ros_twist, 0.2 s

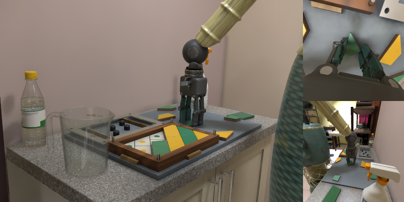R 593 -35 39, -1 1 -100, 99 16 -1, 43. Camera -199 655 339, 81 -54 -23, -54 -84 3

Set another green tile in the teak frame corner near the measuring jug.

twist: {linear: {x: 0.000, y: 0.000, z: 0.000}, angular: {x: 0.00, y: 0.00, z: 0.00}}
gripper: {position: 0.031}
